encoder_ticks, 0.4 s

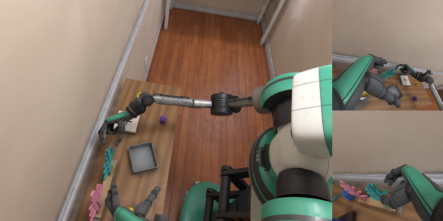R joints 40 18 -27 76 69 -49 25, 617 -15 179, -7 83 -55, 100 9 1, 34, tips 15 23 124, 24 71 125, 6 71 125, -10 40 66, -21 39 60. L joints 14 40 17 129 76 -77 64, 444 197 377, 10 -89 -45, -98 -17 13, 96, tips 15 12 123, 21 -106 124, 4 -106 125, -13 -107 122, -28 -104 102. Torso joints 301. Camera 367 396 1016, 7 -60 -80, -97 -24 9
2505,2248,1737,2909,2833,1489,2331,34,15,23,124,24,71,125,6,71,125,-10,40,66,-21,39,60,2202,2499,2241,3519,2917,1177,2779,96,15,12,123,21,-106,124,4,-106,125,-13,-107,122,-28,-104,102,301

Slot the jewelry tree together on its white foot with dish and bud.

2496,2212,1716,2876,2812,1525,2321,21,15,31,123,24,65,125,6,65,125,-10,40,65,-21,39,59,2202,2500,2241,3519,2917,1177,2780,96,15,12,123,21,-106,124,4,-106,125,-13,-107,122,-28,-104,102,301
